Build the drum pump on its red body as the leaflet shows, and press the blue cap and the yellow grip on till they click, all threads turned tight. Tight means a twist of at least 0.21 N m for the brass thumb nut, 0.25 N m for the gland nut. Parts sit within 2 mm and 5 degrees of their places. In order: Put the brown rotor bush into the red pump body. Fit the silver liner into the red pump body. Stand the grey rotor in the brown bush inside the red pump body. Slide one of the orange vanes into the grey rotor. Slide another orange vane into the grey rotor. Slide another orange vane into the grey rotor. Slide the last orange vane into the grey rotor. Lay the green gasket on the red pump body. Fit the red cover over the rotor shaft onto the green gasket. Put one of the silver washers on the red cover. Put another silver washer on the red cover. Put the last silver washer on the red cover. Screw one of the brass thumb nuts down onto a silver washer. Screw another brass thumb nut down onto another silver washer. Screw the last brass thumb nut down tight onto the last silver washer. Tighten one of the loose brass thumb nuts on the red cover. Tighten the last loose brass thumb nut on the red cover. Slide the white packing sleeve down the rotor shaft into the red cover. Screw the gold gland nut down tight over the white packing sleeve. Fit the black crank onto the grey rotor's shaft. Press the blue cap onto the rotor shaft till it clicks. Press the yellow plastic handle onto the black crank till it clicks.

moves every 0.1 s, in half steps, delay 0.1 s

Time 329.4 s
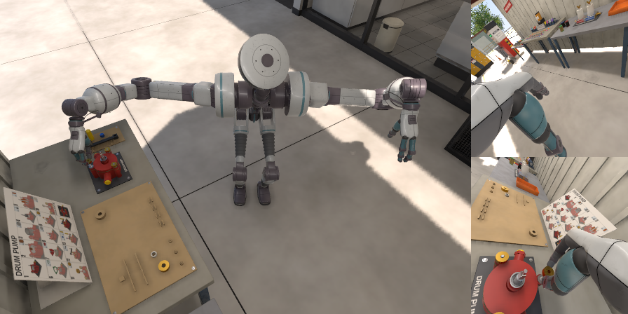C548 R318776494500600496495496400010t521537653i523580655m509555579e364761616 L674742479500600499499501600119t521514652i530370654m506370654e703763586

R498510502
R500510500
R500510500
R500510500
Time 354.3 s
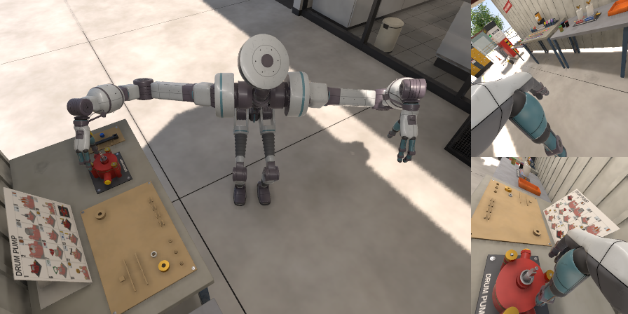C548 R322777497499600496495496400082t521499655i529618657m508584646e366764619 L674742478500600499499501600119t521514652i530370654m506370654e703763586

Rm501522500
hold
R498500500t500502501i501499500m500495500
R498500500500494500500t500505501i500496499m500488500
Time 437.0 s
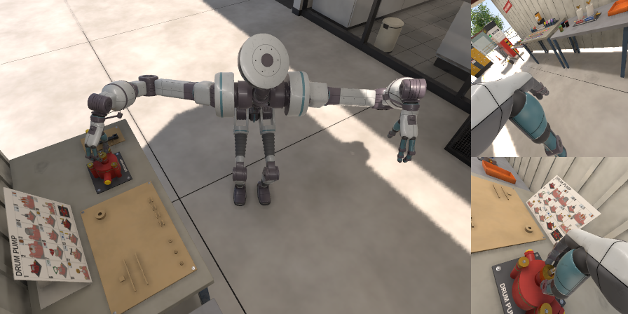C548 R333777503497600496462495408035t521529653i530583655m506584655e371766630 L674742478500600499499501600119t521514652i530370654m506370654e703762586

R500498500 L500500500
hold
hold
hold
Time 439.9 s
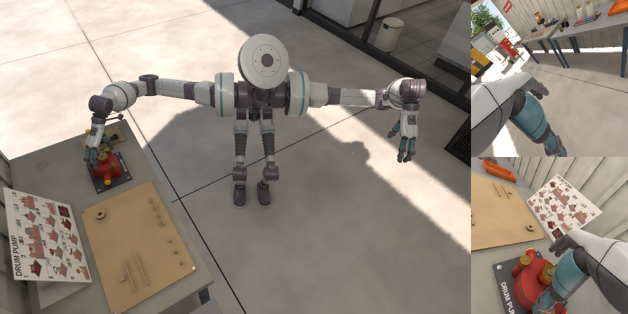C548 R333778503497600496462495408119t522489652i534630654m509629655e371766631 L674742478500600499499501600119t521514652i530370654m506370654e703763586

R485498467
R481500454
R482504452
R493504454
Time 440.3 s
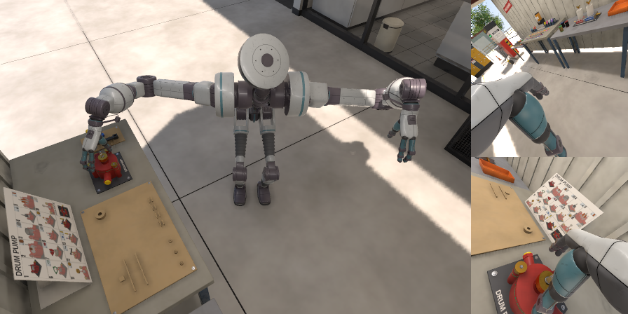C548 R330778497498600496461496408119t522486652i534630654m509630655e368765625 L674742478500600499499501600119t521514652i530370654m506370654e703763586

R509502457500500500500
R509500459t500504502
R501500458t500508503
R486502463t498511504
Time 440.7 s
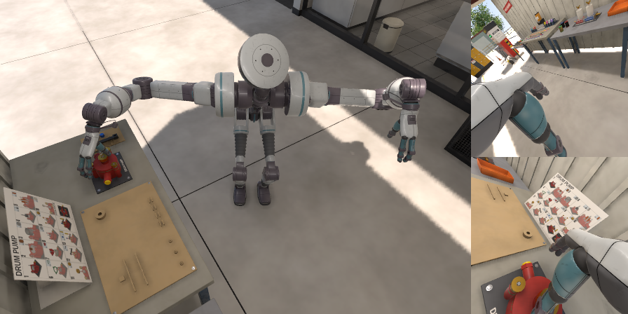C548 R331779488499600497461496408119t523478649i534630654m509630655e365762618 L674742479500600499499501600119t521514652i530370654m506370654e703762586

R470504471t495514505e491484478
R460504487t492512503
R455502505t489508502
R456504519t487503500
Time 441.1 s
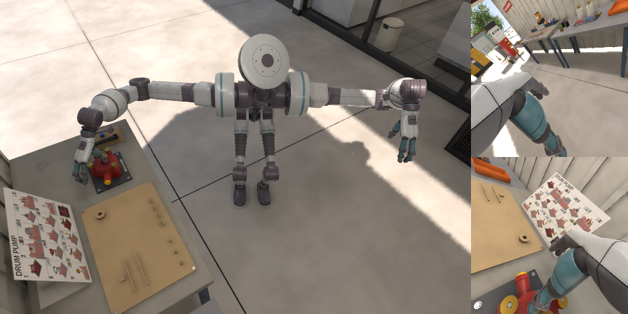C548 R327779481499600497460497408119t531489653i534630654m509630655e363759612 L674743478500600499499501600119t521514652i530370654m506370654e703763586

R464506533t486499499
R481504539t491494498
R499500542t494492497
R515498535t502491498
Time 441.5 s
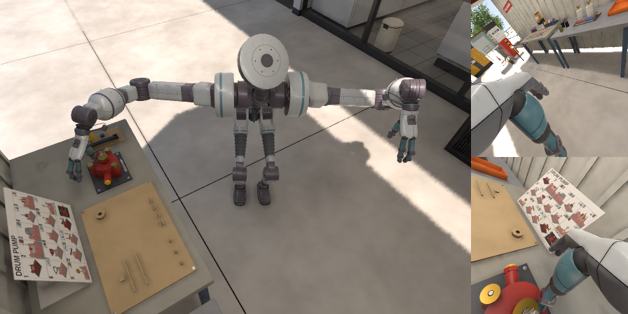C548 R319780486499600497460496408114t516496654i534630654m509630655e364761614 L673742478500600499499501600119t521514652i530370654m506370654e702763586

R526500527t503491498
R534502514t506491498
R540502501t508494499e504494513
R539500484t510497500e498492498
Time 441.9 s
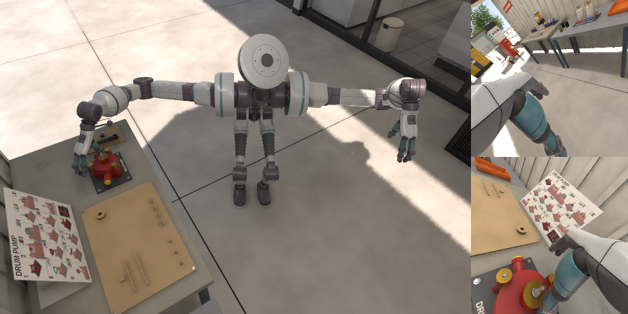C548 R324779492498600496461496408119t512485650i534630654m509630655e366764620 L673742478500600499499501600119t521514652i530370654m506370654e702763586

R533500471t512501502e494492487
R517502460t511505503
R501502458t507509504
R486502463t503511504
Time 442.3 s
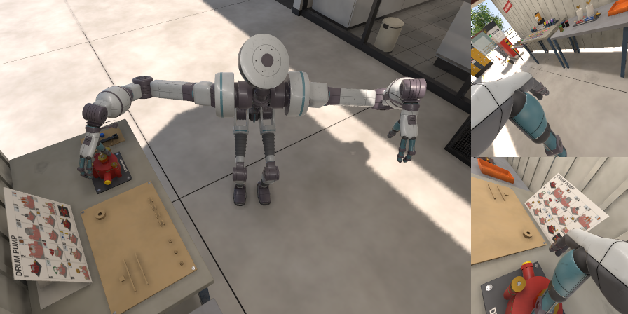C548 R331779488498600497461496408119t525477649i534630654m509630655e365762618 L674742479500600499499501600119t521514652i530370654m506370654e703763586

R472502473t500511504
R462502486t498509503
R458502499t495506502
R459504516t490504501
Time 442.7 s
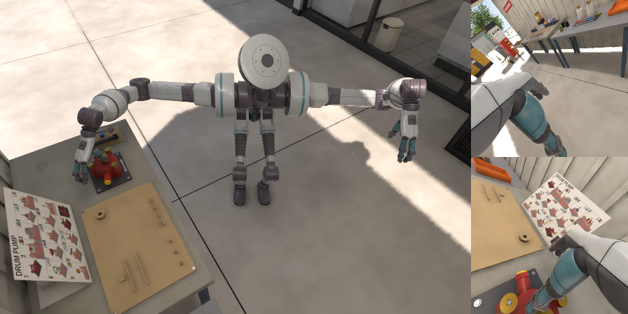C548 R326779481499600497460496408119t536487652i534630654m509630655e363760612 L674742478500600499499501600119t521514652i530370654m506370654e703763586

R465504531t486499500
R477506541t485492498
R493504545t484486496e512510536
R513502543t485479494e512504536
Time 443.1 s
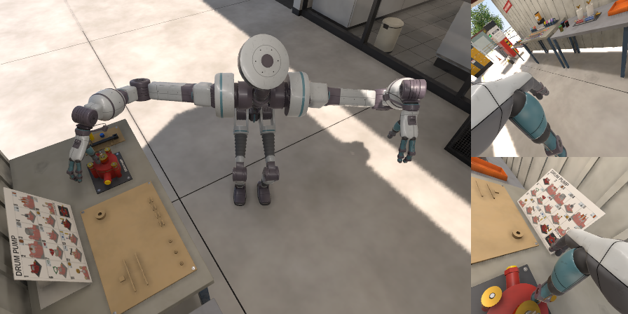C548 R320779485499600496460496408104t528505657i534630654m509630655e364761614 L673742478500600499499501600119t521514652i530370654m506370654e703763586

R529500531t494479493
R538498514500500500500t498486495
R539502498t501492497
R533502483t507502502
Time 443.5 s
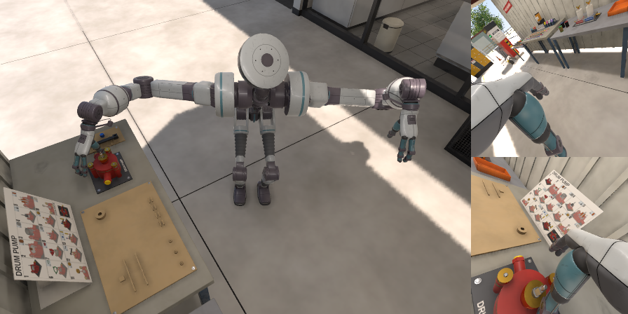C548 R325780492498600496461496408119t513482649i534630654m509630655e366763621 L674742479500600499499501600119t521514652i530370654m506370654e703763586

R527502474t508507504
R516500466t509511505
R503502460t508513506
R484502461t504515505
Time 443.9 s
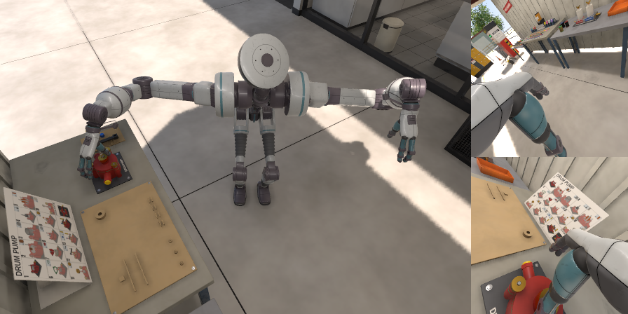C548 R331780488499600497461496408119t521477648i534630654m509630655e365762618 L674742479500600499499501600119t521514652i530370654m506370654e703763586

R469504468t499515505
R460504487t495512504
R457502503t492505501
R459500517t490500500e501494506
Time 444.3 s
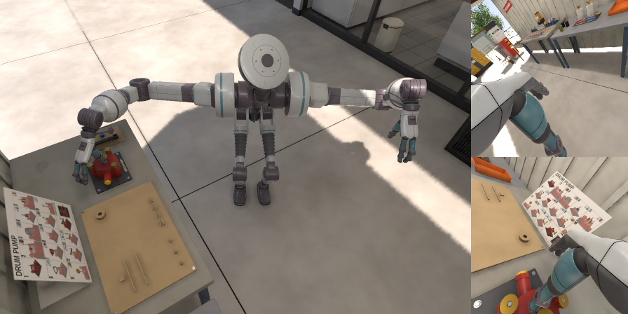C548 R326780481499600497460497408116t531493654i534630654m509630655e363760612 L674743478500600499499501600119t521514652i530370654m506370654e703763586

R465502529t489494498e505502517
R480502537t491491497e508512524
R497502544t492485496e511510532
R514500539t498484495
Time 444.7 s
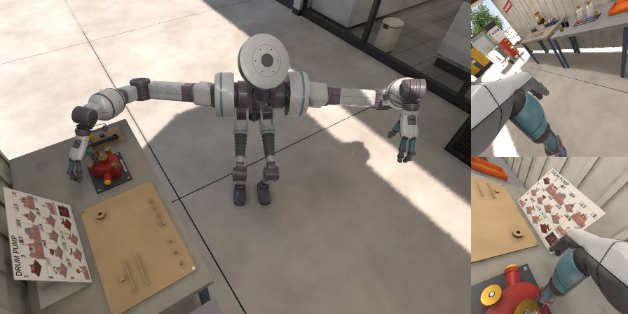C548 R319780486499600496460496408110t519500655i534630654m509630655e364761614 L673742478500600499499501600119t521514652i530370654m506370654e702762586

R526498529t502485496
R524498516t504491497
Rt507495499
Rt507498500
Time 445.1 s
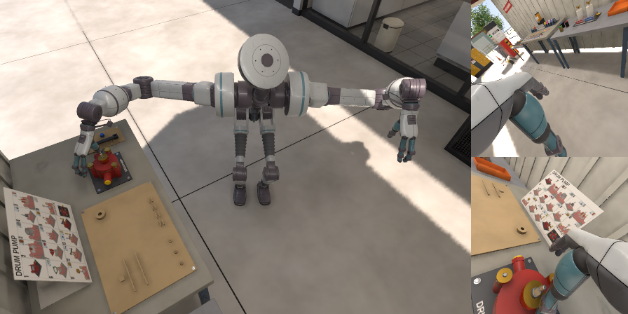C548 R323780492498600496461496408119t515482650i534630654m509630655e366763621 L674742479500600499499501600119t521514652i530370654m506370654e703763586

Rt506500501
Rt506502502
R513500496t505505502
R530500493t504506502
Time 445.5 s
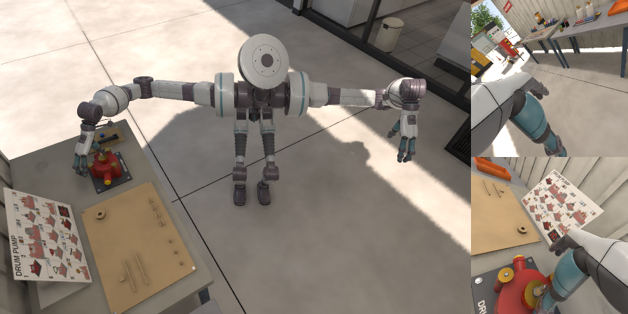C548 R323780492499600496461496408119t520479649i534630654m509630655e366763621 L673742478500600499499501600119t521514652i530370654m506370654e703763586

R535500484t504508503
R531500473t504509503
R516500462t503511504
R501502460t501512504
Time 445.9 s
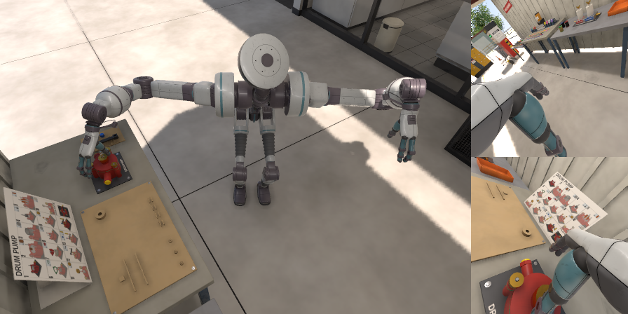C548 R330780490499600497461496408119t524480650i534630654m509630655e366763620 L674742479500600499499501600119t521514652i530370654m506370654e703763586

R486502463t498512504
R472502471t495510503
R468500474t493506502
R470496473t490503500
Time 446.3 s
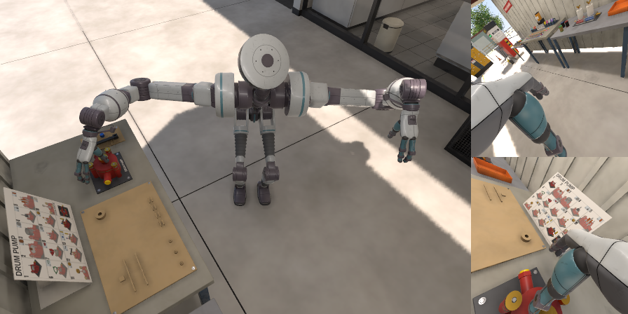C548 R328780482499600497460497408119t530490653i534630654m509630655e363761613 L674742478500600499499501600119t521514652i530370654m506370654e703763586

R499494482t491499499e496488489
R535494496t498494498
R550494518t501493498
R544496538
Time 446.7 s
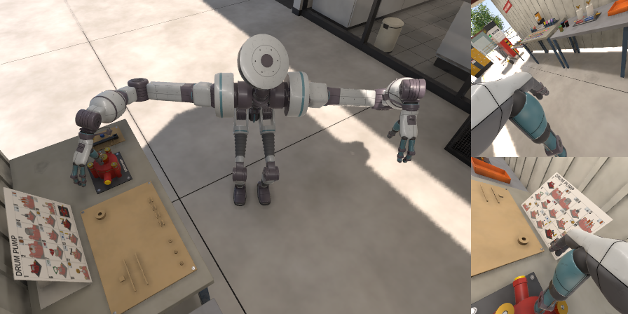C548 R328779478499600497461496408118t519492653i534630654m509630655e362759610 L673742478500600499499501600119t521514652i530370654m506370654e703763586

R526500551
R507502558
R499502542
hold
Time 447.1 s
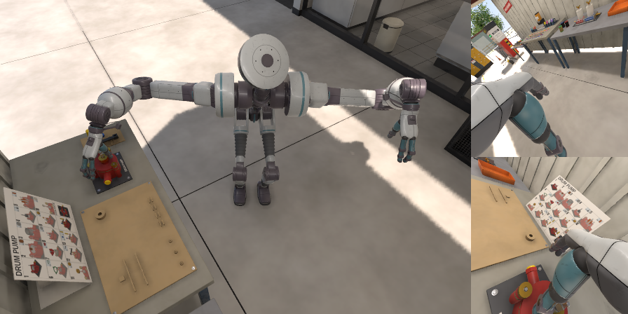C548 R334778488498600496461496408119t521487652i534630654m509630655e366763619 L674742478500600499499501600119t521514652i530370654m506370654e703763586

R500500500
hold
Rt500505502i500497501
R499498506500492500500t500510502i500493501m500496500
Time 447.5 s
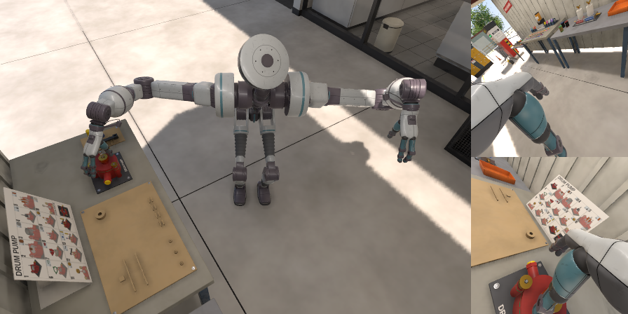C548 R334779490499600496461496408119t521486652i534630654m509630655e366764621 L674742478500600499499501600119t521514652i530370654m506370654e703763586

R498498510500482500500t500513501i500490501m500493500e503496509
R496498512500476500500t500513500i500490500m500490500e503498509
R496500513500472500500t500507500i500490500m500489500
R496500513500472500500t498496500i500490500m500489500
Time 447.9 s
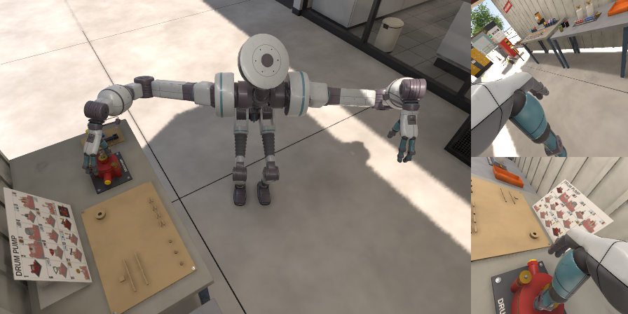C548 R334778492499600496472496404103t524498653i533619655m509623655e367763622 L674742478500600499499501600119t521514652i530370654m506370654e703763586

R494498513500472500500i500489500m500489500
R494500513500472500500i500489500m500489500
R494500513500472500500i500489500m500489500
R498500514500472500500i500490500m500489500
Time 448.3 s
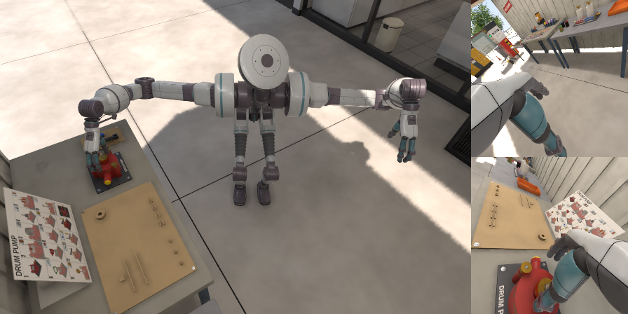C548 R333778495499600496492496400093t522494653i533606655m509610655e367765622 L674742478500600499499501600119t521514652i530370654m506370654e703763586

R498500514500474498500i500496500m500494500
R496500513502474498500i500497500m500495500
R496500512502472500500t500503501m500499500
R498500512500472500500t500501500i500499500
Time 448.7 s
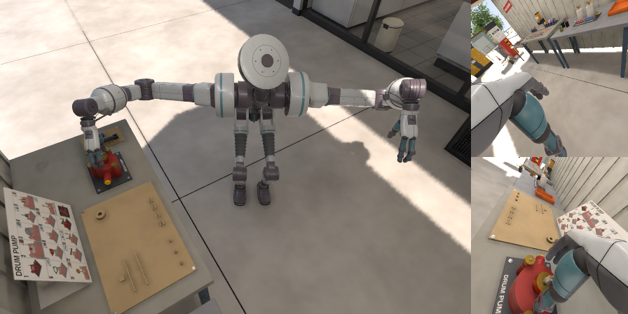C548 R333778498501600496513496401085t522494653i533598655m509600655e366766620 L674742478500600499499501600119t521514652i530370654m506370654e703763586

R498500512500474500500t500503500i500499500m500497500e496496489
R496500513500474500500t500506500e495490491
R496500513502472500500t500509500
R498500514502474498500t500510500
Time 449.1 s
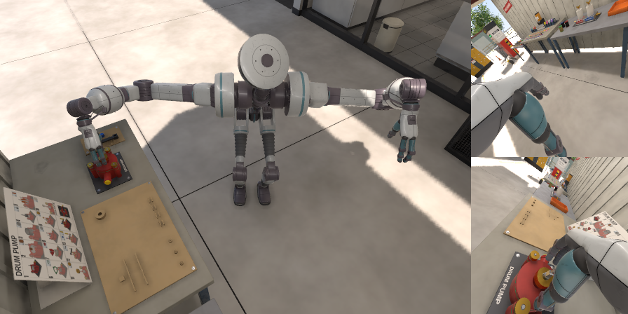C548 R332778501501600496534496406079t522498654i533597655m509597655e366766618 L674742478500600499499501600119t521514652i530370654m506370654e703763586

R498500512500476498500t500510500
R499500508500484500500t500510500
Rt500511500
R500500500502498500500t500505500
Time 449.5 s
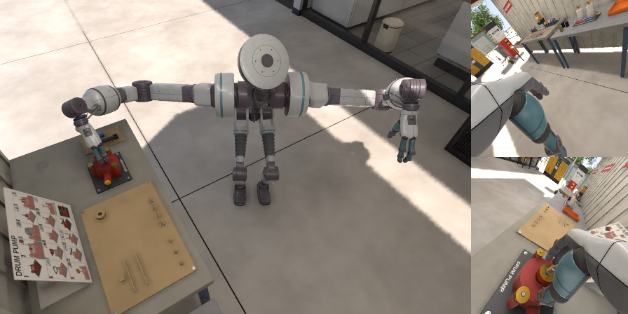C548 R332778503502600496549495413066t522510654i533596655m509596655e365765615 L674742478500600499499501600119t521514652i530370654m506370654e703763586

Rt500503499i500497499m500498499
Ri501500500m500501500
R498506500t500504500m500501500
R498516500t500505500i500499500m500499500
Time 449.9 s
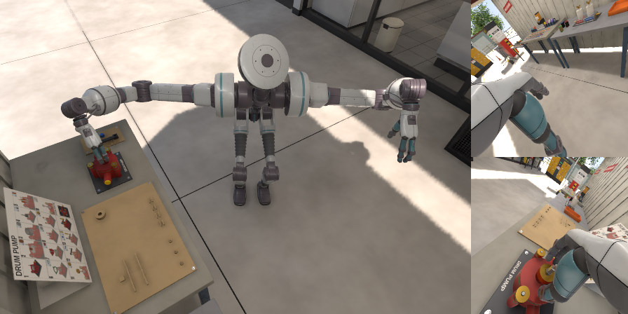C548 R332778503502600497550496414059t522516653i533595654m509595654e364765615 L674742478500600499499501600119t521514652i530370654m506370654e703763586

R500516500t499501500i500501500m500501500
Rt499501500m500501500
Ri500501500m500501500
Rt500501500
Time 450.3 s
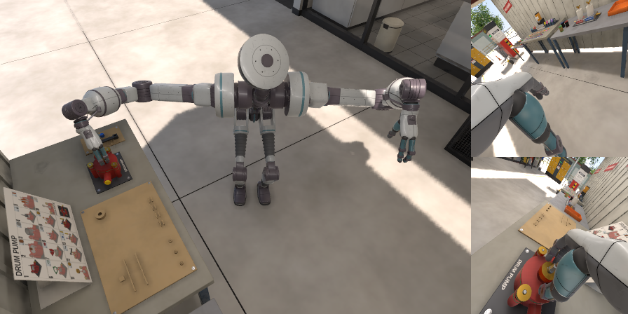C548 R332780503502600497550496413057t521519653i534596655m509597654e365766615 L674742478500600499499501600119t521514652i530370654m506370654e703763586

Ri500499500
Rt500504500i500496500m500496500
Rt500505500i500495500m500495500
Rt500505500i500495500m500495500
Rt500504500i500495500m500495500
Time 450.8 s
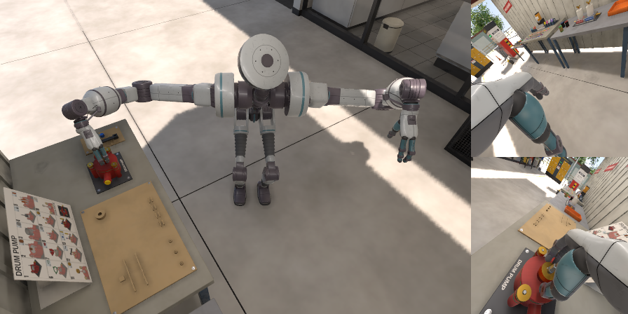C548 R332780503502600497550496413049t521523653i534592655m509593654e365766615 L674742478500600499499501600119t521514652i530370654m506370654e703763586

Rt500504500i500495500m500495500
Rt500504500i500495500m500495500
Rt500504500i499500500m500495500
Rt500504500i500501500m500501500
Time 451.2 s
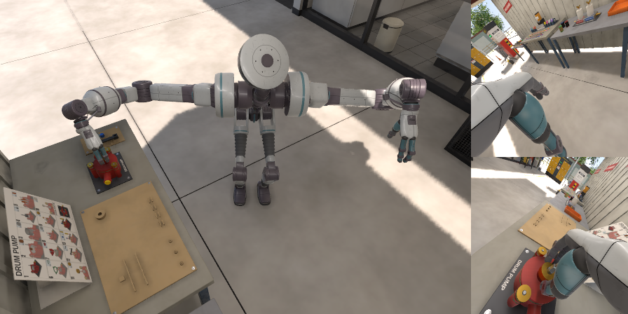C548 R332780503502600497550496413040t522527653i534588655m509588655e365766615 L674742478500600499499501600119t521514652i530370654m506370654e703763586

Rt500504500m500501500
Rt500507498i500495499m500495498
Rt501519495i499488497m500487496
Rt503530491i498481496m499481494
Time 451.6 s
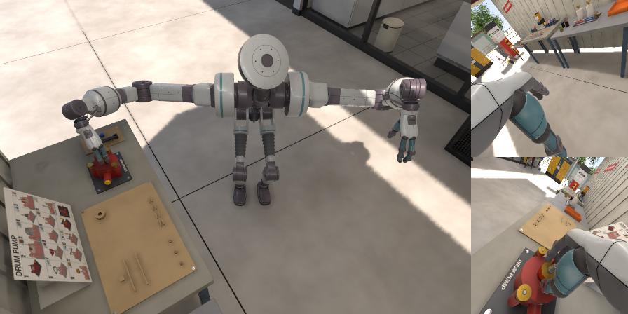C548 R332780503502600497550496413037t521531653i534589655m509588654e365766615 L674742478500600499499501600119t521514652i530370654m506370654e703763586

Rt503532490i498482496m499482494
Ri498482496m499482494
Rt504533489
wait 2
R500500500500512500500
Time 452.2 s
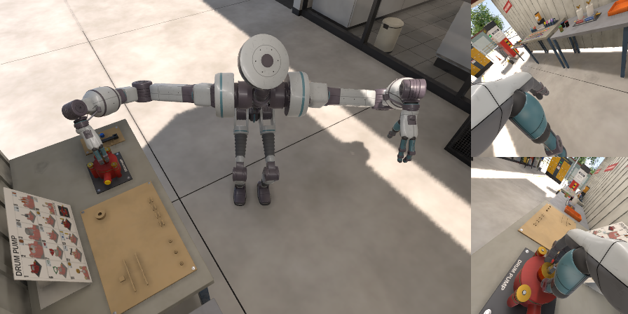C548 R332780503502600497550496414034t521532653i534586655m509586654e365766615 L674742478500600499499501600119t521514652i530370654m506370654e703763586

R500500500500528500500
R502498502500536500500
R502500502500538500500e514504537
R502500500500540500500
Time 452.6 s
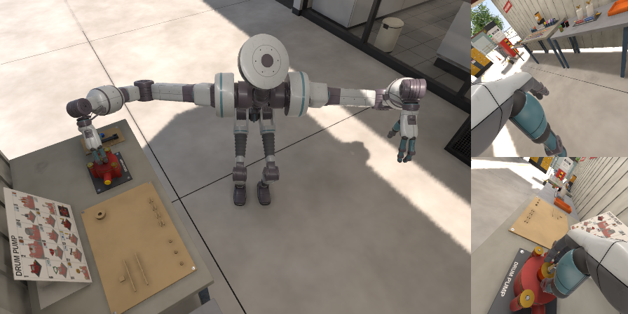C548 R332780503501600497531497405034t521532653i534586655m509585654e366767619 L674742478500600499499501600119t521514652i530370654m506370654e703763586

R502500500500540500500
R500500500498538500500
R500500500498538502500
R502500500500538502500
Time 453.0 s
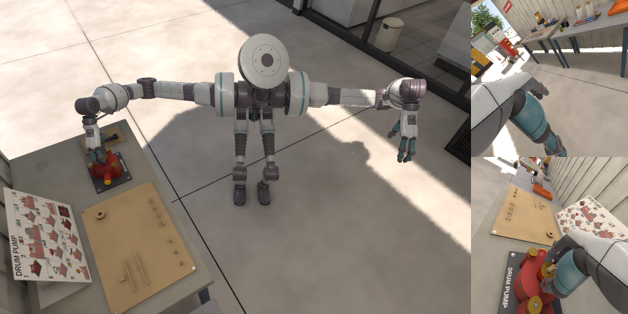C548 R332780503501600496502496400034t521531653i534586655m509585654e369768625 L674742478500600499499501600119t521514652i530370654m506370654e703762586

R502500500500538500500e508488524
R500500500500534500500
R502500498500530500500
R500500498500526500500
